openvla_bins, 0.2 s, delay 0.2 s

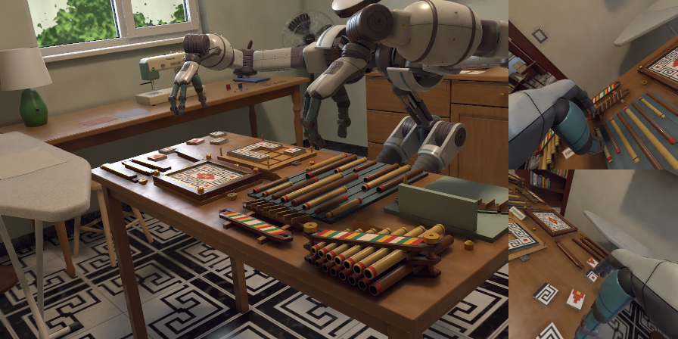R -233 -233 1867, 16 96 24, -55 29 -78, 119, tips 21 -14 152, 30 130 154, 6 130 155. L 168 -81 1124, 10 95 31, 82 -25 51, 58, tips 22 -19 153, 30 -97 155, 6 -97 155. Base. Camera 1265, -10 -95 -31

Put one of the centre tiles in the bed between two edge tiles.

129 132 123 131 124 129 255 128 128 128 128 128 128 128 128 128 128 128 128 128 128 128 124 128 128 128 128 128 128 128 128 128 128 128 128
